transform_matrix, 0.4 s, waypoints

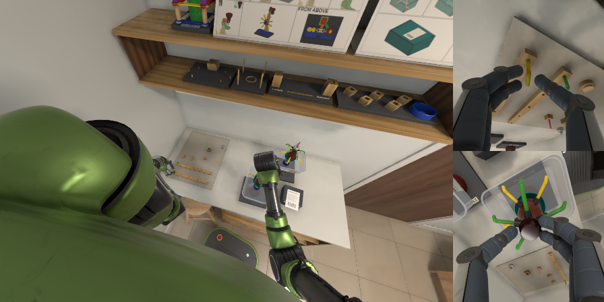R 484 27 295, 0 0 -100, -98 19 0, 29, tips 0 -24 146, 12 22 146, -12 22 147. L 331 596 58, 21 -20 -96, 82 58 6, 16, tips 0 17 145, 12 -16 146, -12 -16 147. Base. Camera 95 36 1019, 48 26 -83, 48 -88 0
right matrix: -0.186 -0.983 0.001 0.484 -0.983 0.186 -0.003 0.027 0.003 -0.002 -1.000 0.295; gripper: 0.029; thumb: 0.000 -0.024 0.146; index: 0.012 0.022 0.146; middle: -0.012 0.022 0.147
left matrix: -0.540 0.815 0.211 0.331 0.793 0.576 -0.198 0.596 -0.283 0.061 -0.957 0.058; gripper: 0.016; thumb: 0.000 0.017 0.145; index: 0.012 -0.016 0.146; middle: -0.012 -0.016 0.147
base: 0.000 0.000 0.000

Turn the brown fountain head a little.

right matrix: -0.184 -0.983 0.001 0.483 -0.983 0.184 -0.002 0.027 0.002 -0.001 -1.000 0.295; thumb: 0.000 -0.023 0.146
left matrix: -0.540 0.815 0.212 0.331 0.793 0.577 -0.197 0.595 -0.283 0.061 -0.957 0.057; gripper: 0.008; thumb: 0.000 0.012 0.145; index: 0.012 -0.012 0.146; middle: -0.012 -0.011 0.147
